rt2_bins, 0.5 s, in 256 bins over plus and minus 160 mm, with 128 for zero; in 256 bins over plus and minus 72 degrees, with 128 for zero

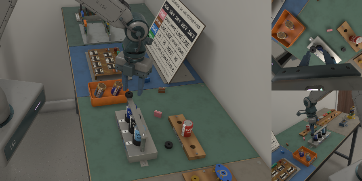R 523 128 991, 0 0 -100, 95 -31 0, 44. Base. Camera 620 -697 1592, -8 80 -59, 99 14 4

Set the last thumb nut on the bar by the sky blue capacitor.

0 202 71 127 129 128 210 152 128 128 128
